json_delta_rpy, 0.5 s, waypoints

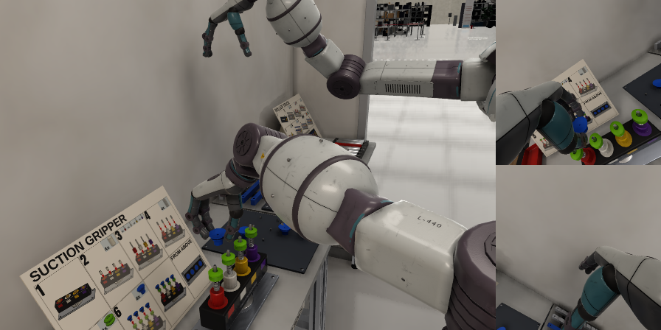R 836 -53 583, 0 0 -100, 100 0 0, 119, tips 21 -14 152, 30 130 154, 6 130 155. L 646 400 229, 3 0 -100, -100 0 -3, 33, tips 22 -30 153, 34 -84 155, 9 -83 154. Base. Camera 262 1032 670, 40 -84 -36, -91 -42 -4

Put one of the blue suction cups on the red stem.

{"right": {"position": {"x": 0.1, "y": 0.1, "z": -0.4}}, "left": {"position": {"x": -19.8, "y": 53.8, "z": -9.1}, "rotation": {"roll": -0.1, "pitch": 0.2, "yaw": 0.1}, "grip": 0.15, "thumb": {"thumb_x": 0.8, "thumb_y": -8.0, "thumb_z": -1.7}, "index": {"index_x": -1.1, "index_y": 4.4, "index_z": -1.2}, "middle": {"middle_x": -0.5, "middle_y": 3.2, "middle_z": -1.1}}}
